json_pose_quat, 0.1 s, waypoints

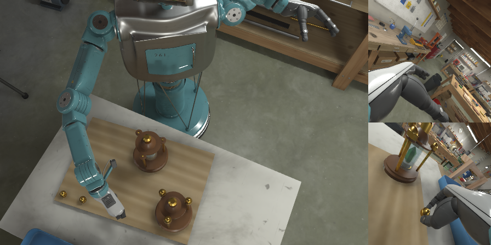R 707 -275 65, 0 0 -100, 90 43 0, 10, tips 15 30 124, 15 65 125, 6 44 66. L 382 423 499, 96 22 -15, 25 -94 23, 96, tips 15 12 123, 21 -106 124, 4 -106 125. Camera 1025 -99 1437, -41 7 -91, 16 99 0
{"right": {"position": [0.707, -0.275, 0.065], "rotation": [0.000, -0.534, -0.846, 0.000], "gripper": 0.010, "thumb": [0.015, 0.030, 0.124], "index": [0.015, 0.065, 0.125], "middle": [0.006, 0.044, 0.066]}, "left": {"position": [0.382, 0.423, 0.499], "rotation": [0.003, 0.739, 0.171, 0.652], "gripper": 0.096, "thumb": [0.015, 0.012, 0.123], "index": [0.021, -0.106, 0.124], "middle": [0.004, -0.106, 0.125]}}

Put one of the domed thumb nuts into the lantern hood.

{"right": {"position": [0.697, -0.273, 0.085], "gripper": 0.000, "thumb": [0.015, 0.036, 0.123], "index": [0.016, 0.059, 0.124]}, "left": {"rotation": [-0.001, 0.738, 0.176, 0.652]}}
